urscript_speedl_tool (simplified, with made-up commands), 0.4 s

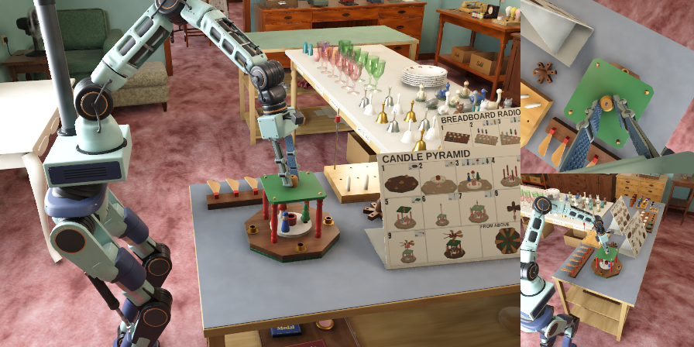R 72 604 1175, 21 97 -15, -57 0 -82, 29. Base. Camera 794, -1 45 89, 100 2 0

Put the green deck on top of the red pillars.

speedl(in_tool([0.002, 0.000, 0.000, 0.00, 0.00, 0.00]), a=5)
rq_move(166)
set_base([0.000, 0.000, 0.000])
